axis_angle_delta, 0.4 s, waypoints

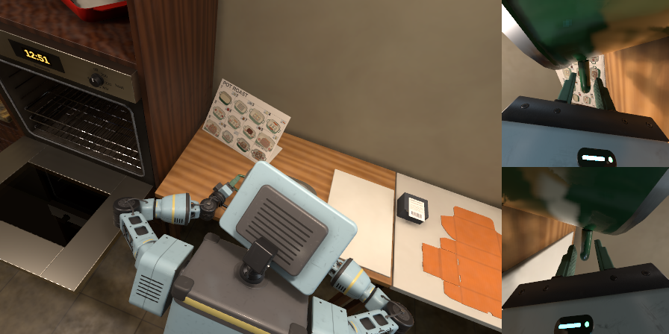R 595 -209 958, 98 20 -9, 0 42 91, 34. L 601 207 958, 97 -22 -10, 0 41 -91, 34. Base. Camera -208 22 2081, 63 10 -77, 33 -93 15

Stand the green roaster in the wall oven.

right position: 0.0 0.0 0.1; rotation: 0.97 0.17 0.15 0.6; gripper: 0.0
left position: 0.0 0.0 0.1; rotation: 0.16 -0.98 -0.06 0.1; gripper: 0.0
base: 0.0 0.0 0.0
